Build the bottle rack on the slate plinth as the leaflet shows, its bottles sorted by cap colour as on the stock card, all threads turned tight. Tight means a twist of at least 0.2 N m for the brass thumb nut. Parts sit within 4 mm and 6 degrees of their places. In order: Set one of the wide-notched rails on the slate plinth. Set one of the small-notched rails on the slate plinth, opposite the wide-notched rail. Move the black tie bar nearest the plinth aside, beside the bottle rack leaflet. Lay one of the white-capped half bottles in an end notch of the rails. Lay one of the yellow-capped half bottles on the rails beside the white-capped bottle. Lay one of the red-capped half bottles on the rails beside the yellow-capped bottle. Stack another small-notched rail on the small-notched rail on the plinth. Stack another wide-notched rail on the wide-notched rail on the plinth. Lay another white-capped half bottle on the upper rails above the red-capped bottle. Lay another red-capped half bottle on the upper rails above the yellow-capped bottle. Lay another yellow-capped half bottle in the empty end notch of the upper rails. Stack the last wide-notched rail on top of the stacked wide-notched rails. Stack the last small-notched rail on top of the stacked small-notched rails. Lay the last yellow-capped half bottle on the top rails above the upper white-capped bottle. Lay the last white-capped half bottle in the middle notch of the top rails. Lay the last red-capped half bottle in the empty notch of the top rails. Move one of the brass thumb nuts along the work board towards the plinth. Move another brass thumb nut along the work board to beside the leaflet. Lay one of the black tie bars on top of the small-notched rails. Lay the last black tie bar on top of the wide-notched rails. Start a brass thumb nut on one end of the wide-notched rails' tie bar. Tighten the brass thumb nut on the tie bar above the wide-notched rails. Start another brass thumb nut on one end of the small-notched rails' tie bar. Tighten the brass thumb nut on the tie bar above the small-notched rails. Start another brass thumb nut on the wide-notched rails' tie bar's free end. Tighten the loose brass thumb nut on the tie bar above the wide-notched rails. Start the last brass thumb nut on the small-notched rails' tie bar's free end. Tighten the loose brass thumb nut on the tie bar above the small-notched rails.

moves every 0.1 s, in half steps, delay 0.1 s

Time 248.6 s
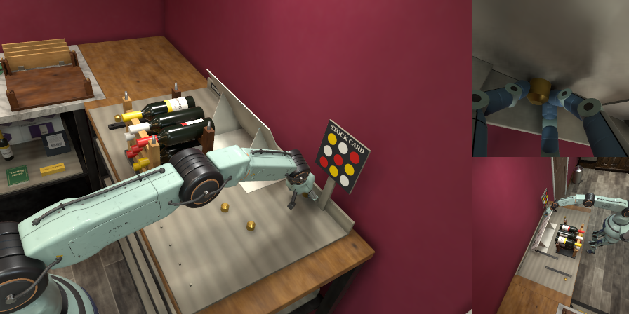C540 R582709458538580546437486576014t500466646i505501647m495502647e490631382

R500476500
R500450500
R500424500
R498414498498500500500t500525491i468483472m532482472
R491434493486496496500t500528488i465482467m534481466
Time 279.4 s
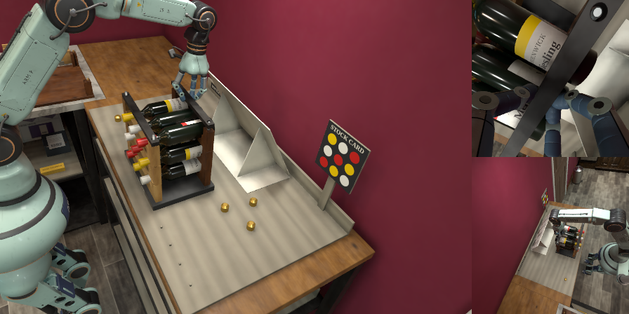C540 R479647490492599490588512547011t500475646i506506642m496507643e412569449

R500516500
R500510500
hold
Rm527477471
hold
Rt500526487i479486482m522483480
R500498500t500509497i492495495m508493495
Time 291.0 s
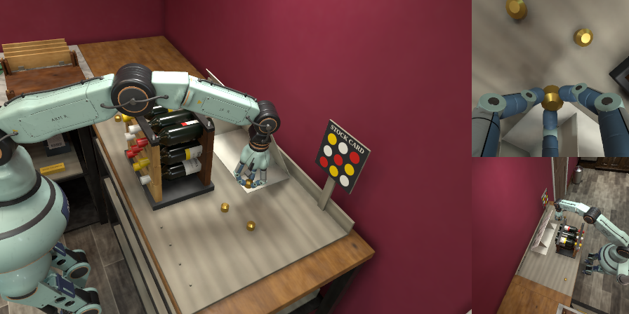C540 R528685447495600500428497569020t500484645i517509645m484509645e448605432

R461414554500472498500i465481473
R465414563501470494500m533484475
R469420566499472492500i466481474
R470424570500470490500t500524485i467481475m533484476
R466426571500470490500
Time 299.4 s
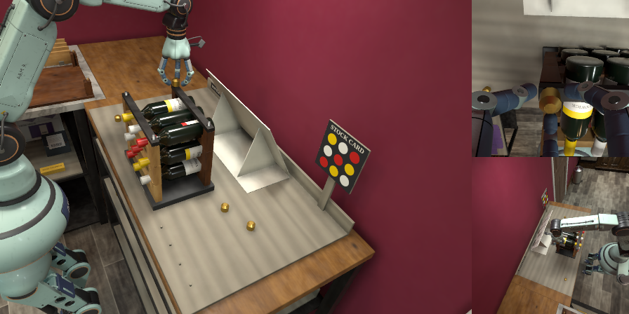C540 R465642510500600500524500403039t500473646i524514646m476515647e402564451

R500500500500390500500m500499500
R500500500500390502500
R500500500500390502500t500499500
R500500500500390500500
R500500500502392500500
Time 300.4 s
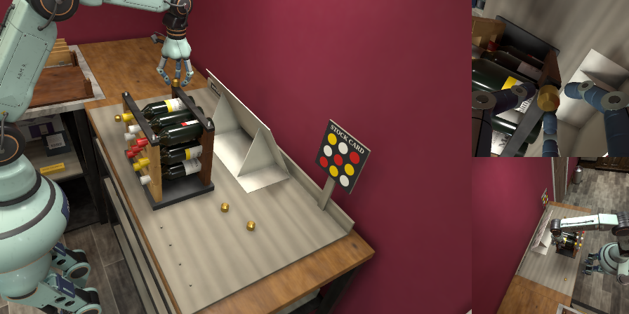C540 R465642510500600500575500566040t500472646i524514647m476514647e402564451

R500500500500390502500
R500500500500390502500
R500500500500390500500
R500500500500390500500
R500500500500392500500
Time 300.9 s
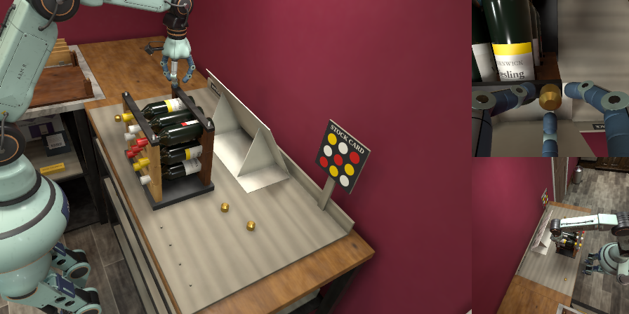C540 R465642509500600499473501596040t500472646i524514647m476514647e402564452

R500500500502392500500
R500500500502392500500
R500500500500390500500
R500500500500390500500
R500500500500390500500
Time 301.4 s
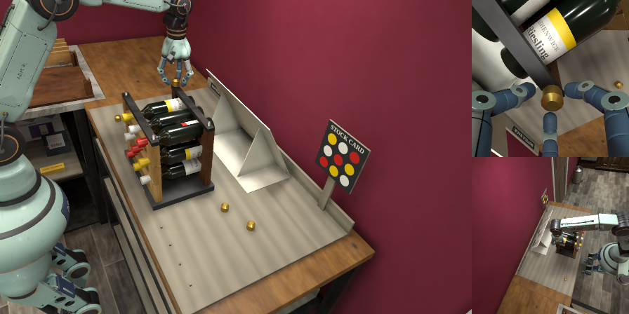C540 R465642509500600499407501537040t500472646i524514647m476514647e402564451

R500500500500392500500
R500500500500396500500
R498502498500420500500
R497504495500450500500
R497504495500476500500
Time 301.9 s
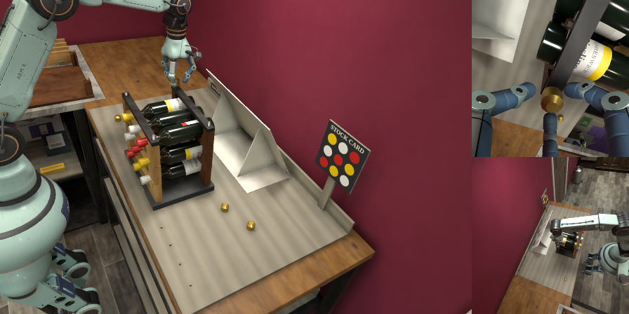C540 R465643509501600499414500450040t500472646i524514647m476514647e402564451

hold
hold
hold
R502498502t500511500i491495500m510495500
R500496502500502500500t500507498i490494496m510494496
R500496502500504500500t500503500i497498500m504498500
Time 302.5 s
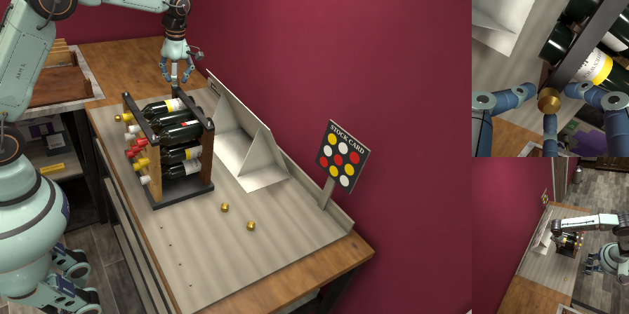C540 R465642509501600499415500447030t500478646i520511647m480511647e402564451

R500498500500506500500t500502500i498499500m503499499
R500500500500508500500t500514494i483491491m518490490
R500500500500518500500t500526486i469482478m531482477
R500500500500554500500t500523487i471484479m529483479
R500500500500590500500t500520489i474486482m526484482
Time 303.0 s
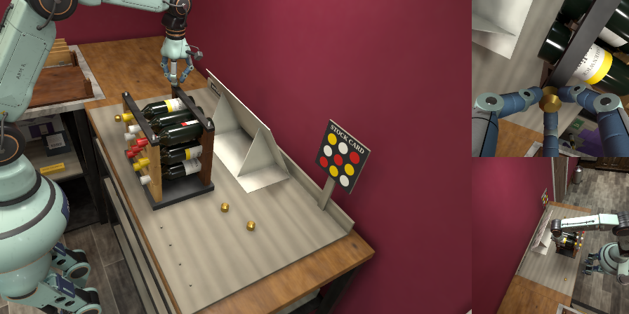C540 R465642509501600499409500459020t500482645i516508645m485510645e402564451

R500498500500606500500t500521489i473486481m527483481
R500498500500612500500t500524486i469484477m530481477
R500500500500612500500t500527484i466482473m533479473
R500500500500612500500t500528483i465482471m534478471
R500498500500614500500t500527482
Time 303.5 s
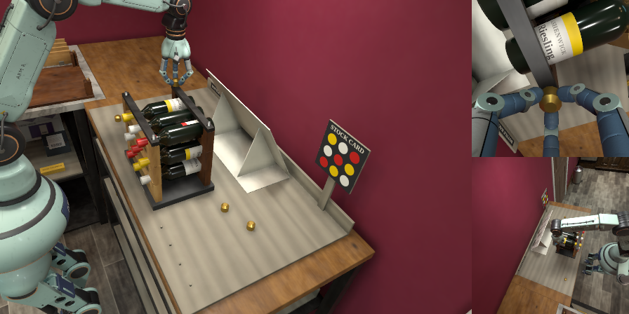C540 R465642509500600500422500563019t500483645i516508645m485510645e402564451

R500498500498612500500
R502498500498610500500
R502498500500612500500
R502498500500612500500
R502498500500612500500
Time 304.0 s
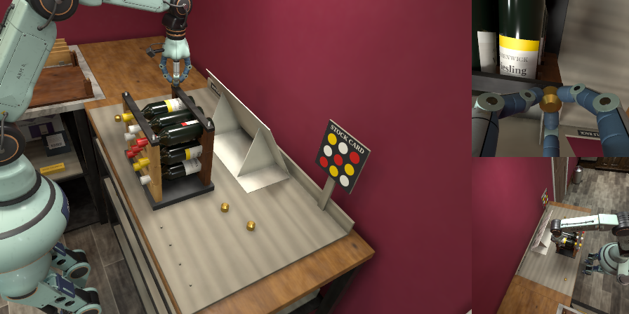C540 R465643509500600499504501600019t500483644i516508645m485510645e402564451

R502498500500614498500
R502498500500612498500
R502498500500612500500
R502500500500612500500
R502500500498612500500t500527483i464483471m533477471
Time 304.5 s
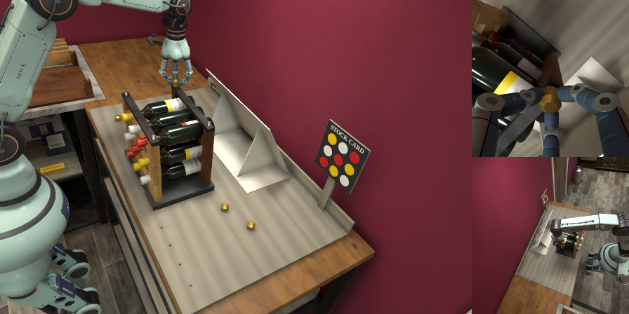C540 R465643509500600500593500537019t500482645i516508645m485510645e402564451

R500498498498612500500
R500498498500612500500
R500500498500612498500
R500500498500612498500
R500498498498612500500
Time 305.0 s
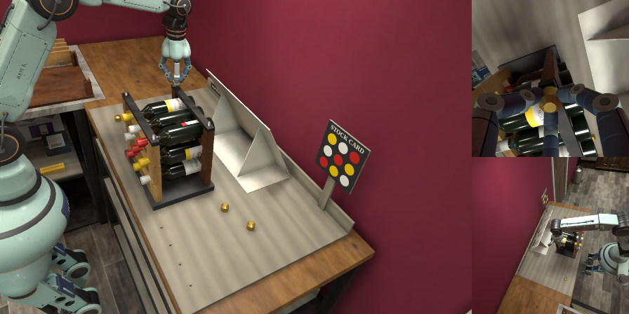C540 R465643509500600500585500447019t500482645i515508645m485510645e402564451

R500498498498612500500
R500500498500612500500
R500500498500610500500
R500498500500612500500
R500500500498612500500
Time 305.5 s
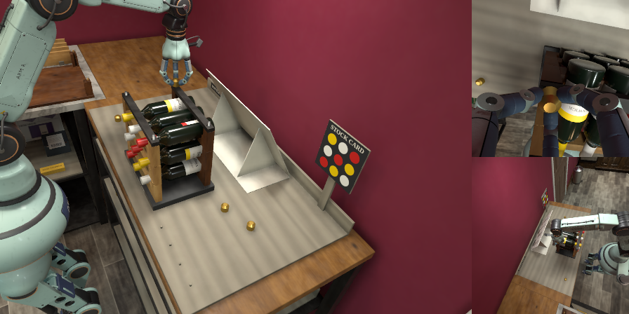C540 R465643509500600500498500400019t500482645i515508645m484509645e402564451

R500500500498604500500
R500498500500564500500
R500498500500524500500
Rt500525485i467485474m532478473
Rt500520490i473488482m526481481
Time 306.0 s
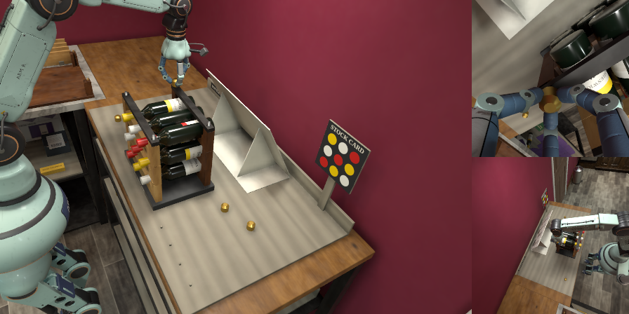C540 R465643509500600500441500419019t500483645i515508645m484510645e402564451

Rt500518490i474489483m525482482
hold
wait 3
Rt500510496i486494493m514491492
R498498502500498500500t500500501i499500500m501500500
R498498502500494500500t500498500i502501500m498501500
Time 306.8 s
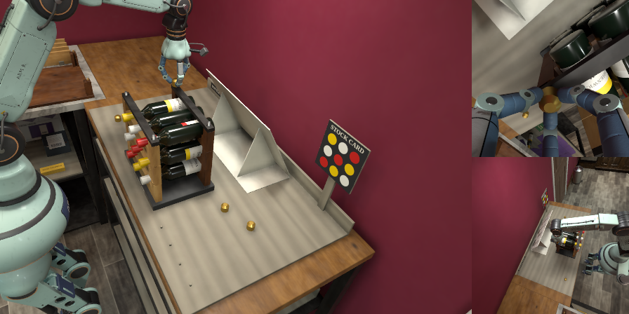C540 R465642509500600500442500419022t500481646i515509646m483510646e402564451

R500500500500484500500t500496500i503502500m497502500
R500500500500450500500t500494500i506503500m494503500
R500500500500412500500t500493500i507503500
R500500500500394500500t500495501i505503501
R500500500500390500500
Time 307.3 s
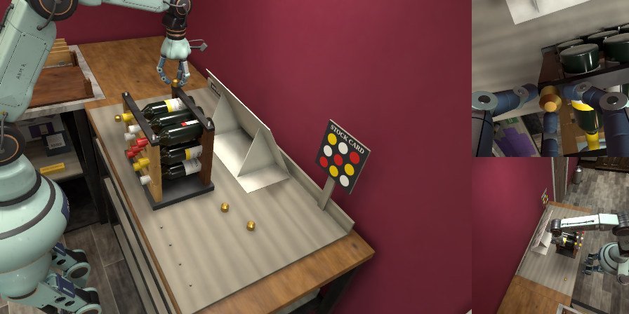C540 R465642509500600500505500400038t500473646i523514646m477513646e402564451

R500500500500390500500
R500500500502392500500i501500500
R500500500502390502500
R500500500500392500500
R500500500500390500500
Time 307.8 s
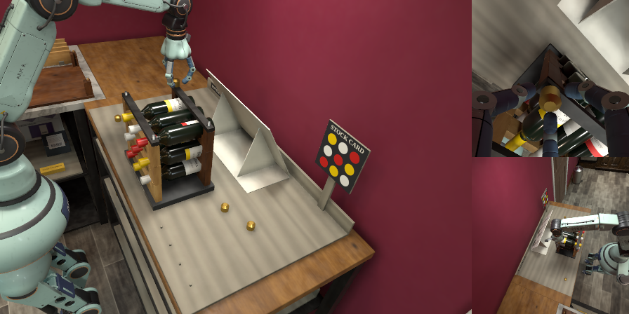C540 R465642509500600500582500443039t500472647i524514646m476513646e402564451

R500500500500390500500
R500500500500392500500
R500500500500390500500
R500500500500390502500
R500500500500390502500
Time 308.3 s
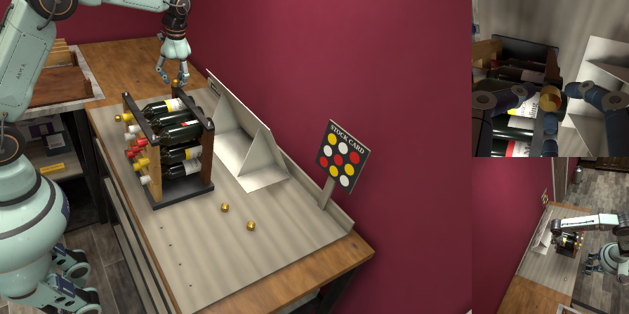C540 R465642509500600499587501549039t500472647i524514646m476513646e402564451

R500500500500390500500
R500500500502390500500
R500500500502390500500
R500500500500390500500
R500500500500392500500
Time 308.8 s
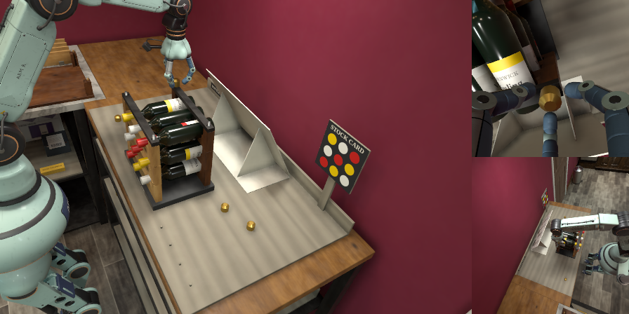C540 R465642509500600500513500599039t500472647i524514646m476513646e402564451

R500500500500392500500
R500500500500392500500
R500500500500392500500
R500500500500390500500
R500500500500390500500
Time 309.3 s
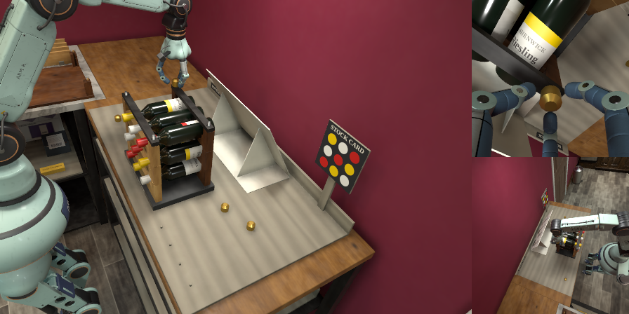C540 R465642509500600500422500563039t500472647i524514646m476513646e402564451

R500500500500392500500
R500500500500390500500
R500500500500390500500
R500500500500396500500
R500502500500420500500
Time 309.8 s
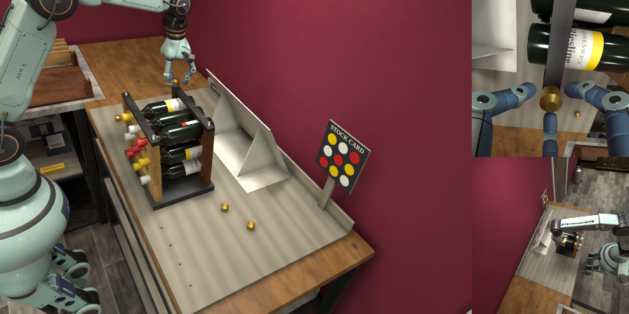C540 R465642509501600499408500461039t500472647i524514646m476513646e402564451

R500504498500450500500
R500504498500476500500
hold
hold
R498498500t500506500i495497500m505498500
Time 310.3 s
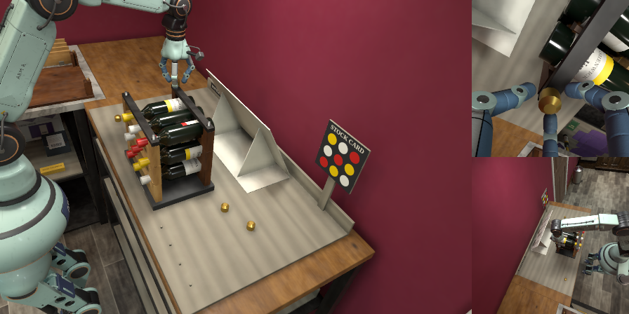C540 R465643509501600499415500447039t500472647i524514646m476513646e402564451

R498496500500502500500t500504499i497498499m503498499
R498496500500504500500t500513495i483491493m516491493
R500498502500506500500t500504500i496498500m503498500
R500500502500508500500t500499502m496502502
R500500500500518500500t500506498i492496497m508495497
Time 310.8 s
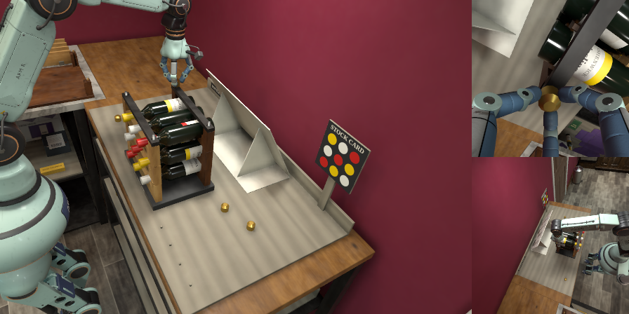C540 R465642509501600499413500451025t500479646i517510646m482511646e401564451

R500502500500554500500t500519489i476486484m524486484
R500502500500590500500t500524487i472484480m529483480
R500500500500608500500m527484482
R500500500500612500500t500525486i470483478m529482479
R500500498500612500500t500527484i467482474m532480475
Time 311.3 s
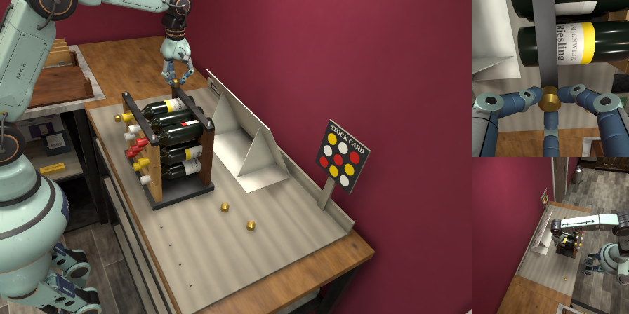C540 R465643509500600500404500527020t500482645i515508644m485510644e402564451

R500500498500610500500t500528482i466481471m533479472
R500500498498612500500
R500500498498612500500i466481472
R500500498498612500500
R500500498500612500500
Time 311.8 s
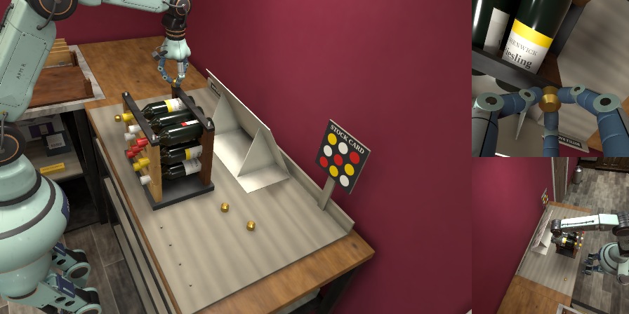C540 R465643509500600499473501596019t500482645i515509644m485510644e402564451

R500500498500612500500
R500500498500610500500
R500500498498612500500
R500500498498612502500
R500500498500612500500
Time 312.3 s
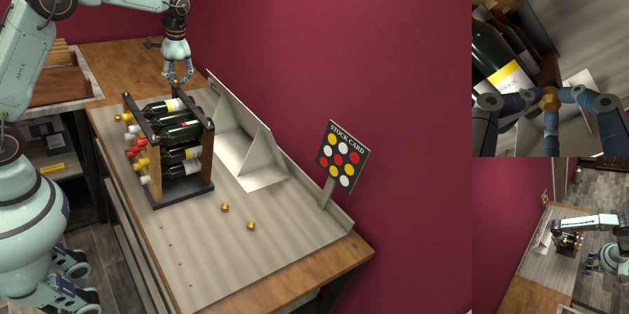C540 R465643509500600499577500564019t500482645i515509644m485510644e402564451

R498500498500612500500
R498500498500612500500m532478473
R498500498500610500500
R498500498500612500500
R498500498500612500500
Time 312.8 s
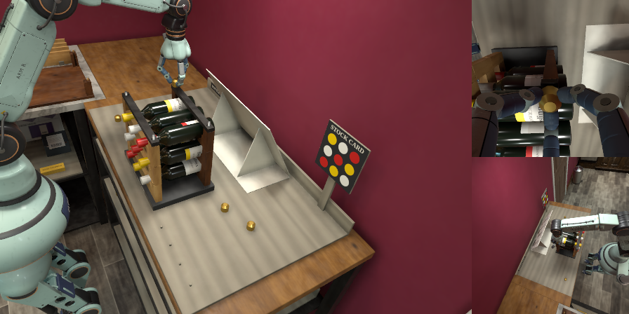C540 R465643509501600500597499477019t500482645i515509644m485510644e402564451

R498500498500612500500
R498500500500612500500
R498500500500612500500
R498500500500610500500
R498500500500610500500
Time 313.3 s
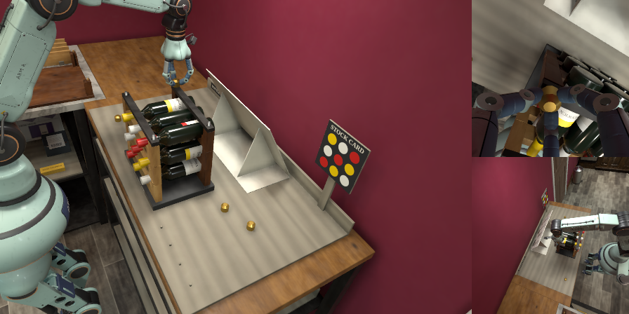C540 R465643509500600500528499404019t500482645i515508644m485510644e402564451

R498500500500612500500
R498500500500612500500
R498500500500604500500
R500500500500566500500i466481471m531477473
hold
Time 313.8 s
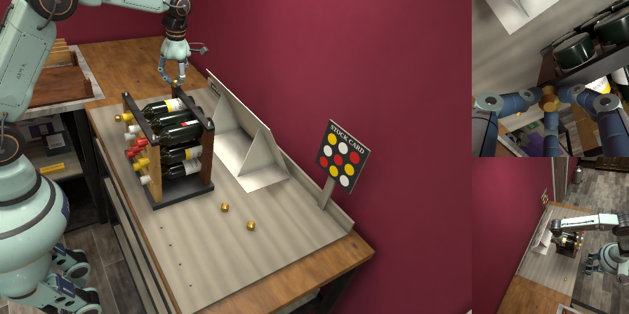C540 R465643509500600500442500418019t500482645i515508644m485509644e402564451

hold
hold
Rt500515493i481489488m518487489
R500500500500498498500t500499500i499500500m501500500
R500500500500494498500t500498500i502501500m499501500
R500500500500484500500t500497500i503502500m497502500
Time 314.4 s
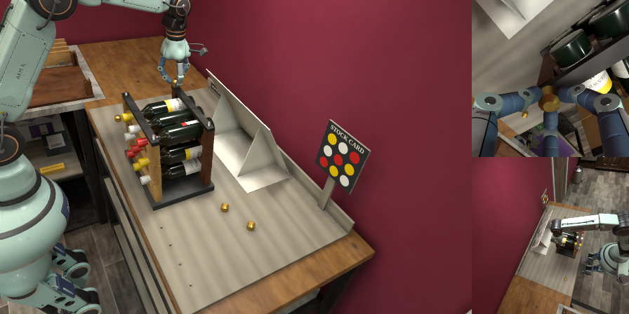C540 R465643509500600500443500418023t500479645i516509645m483510645e402564451

R500500500500450500500t500497500i503502500m497502500
R500500500500412500500
R500500500500394500500t500498500i503502500m498501500
R500500500500392500500t500497501i504502501m497502501
R500500500500392500500t500497501i504502501m496502501
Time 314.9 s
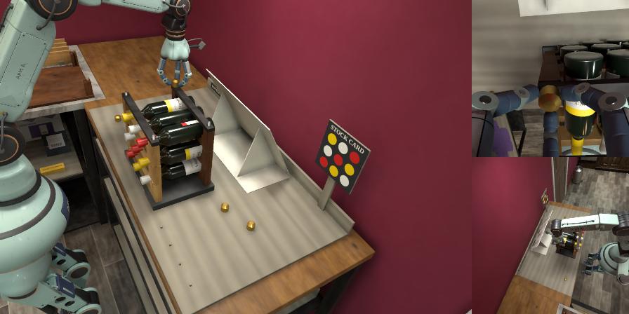C540 R465643509500600500515500401032t500475646i521512645m480512645e402564451

R500500500500392500500t500497501
R500500500500390500500i502501501
R500500500500390502500
R500500500500390502500m499500501
R500500500502390500500
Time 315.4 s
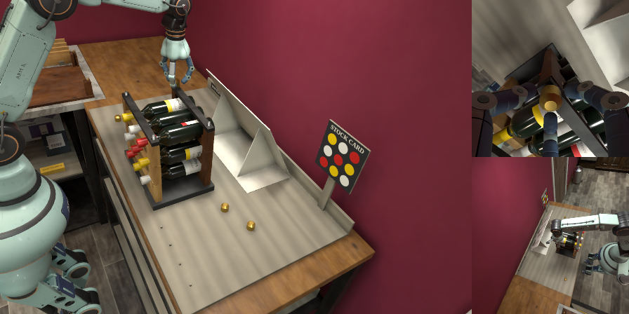C540 R465643509500600499592500461039t500473646i524514647m476514646e402564451

R500500500502390500500
R500500500500392500500
R500500500500390500500
R500500500500390502500
R500500500500392502500
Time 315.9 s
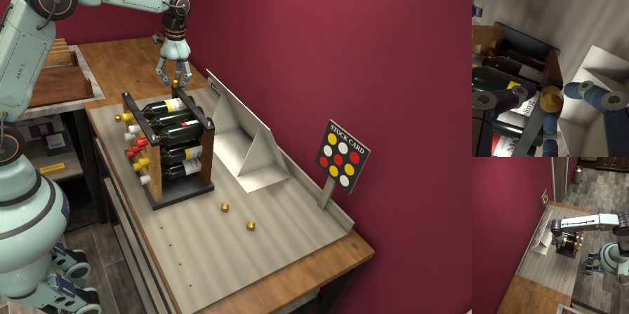C540 R465643509500600500581500558039t500473647i524514647m476514647e402564451

R500500500500390500500
R500500500500390500500
R500500500500392500500
R500502500500392500500
R500500500500392500500
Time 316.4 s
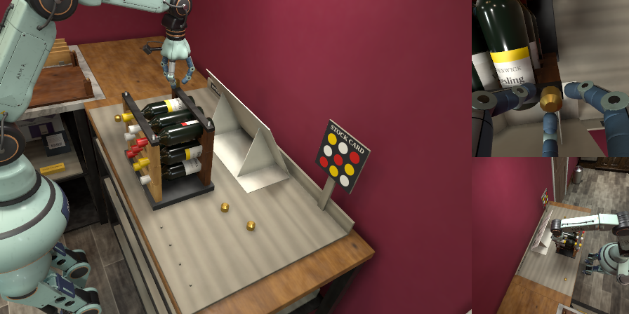C540 R465643509500600499493501600039t500473647i524514647m476514647e402564451

R500500500500390500500
R500500500500390502500
R500500500500390502500
R500500500502392500500
R500500500502392500500
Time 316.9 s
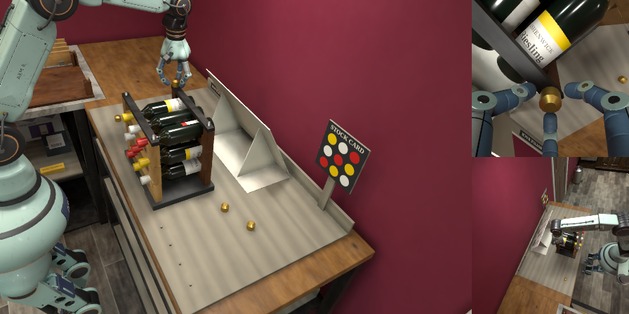C540 R465643509500600500407500537039t500473647i524514647m476514647e402564451

R500500500500392500500
R500500500500390500500
R500500500500394500500
R500502500500420500500
R502504500500450500500
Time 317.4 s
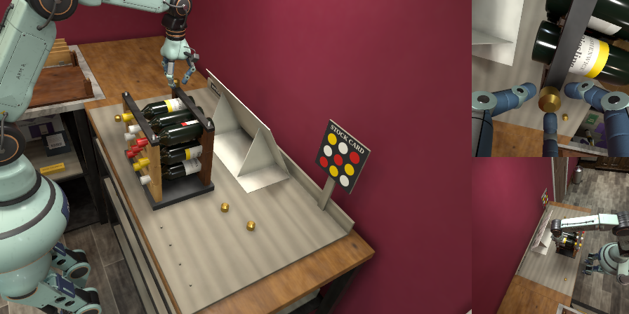C540 R465643509500600499412500453039t500473647i524514647m476514647e402564451

R502502500500476500500
hold
hold
hold
R498500500t500510500i491495500m505497500
R498498500500502500500
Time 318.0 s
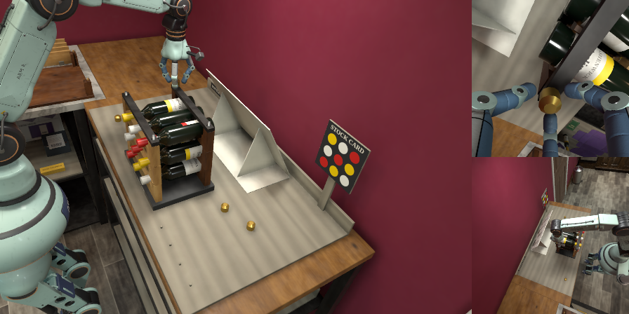C540 R465643509500600499415500447035t500475647i522513647m477513647e402564451

R498498500500504500500t500505500i495497500m505497500
R500498500500506500500i497498500m505497500
R500500500500510500500t500502499i498499499m502499499
R500500500500518500500t500509497i490495496m508495496
R500500500500554500500t500513495i485492492m513492493
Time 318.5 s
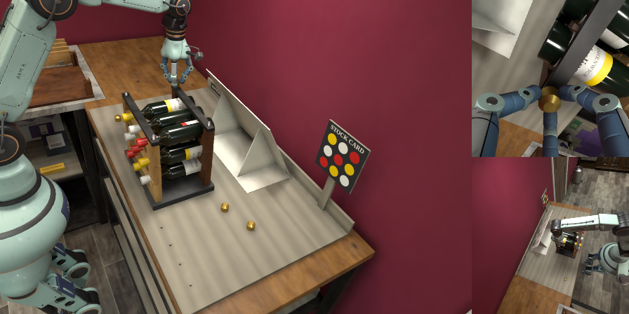C540 R465643509500600499411500455023t500481647i516509647m483510646e402564451

R500500500500590500500t500515493i482490490m516491491
R498498500500608500500m516490491
R498498500500610500500i482490489m516490490
R500498500500612500500t500515493i481490489m517489490
R500498500500612498500
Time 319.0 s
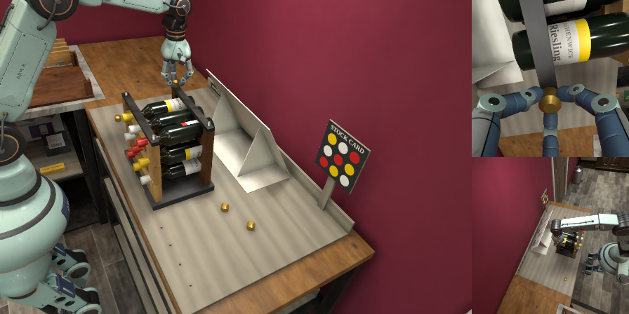C540 R465643509500600499407500536020t500482646i515508646m483510646e402564451

R500498500498612498500
R500498500500610500500t500514493
R502498500500610500500i482491489m516489490
R502498500500612500500
R502498500500612500500
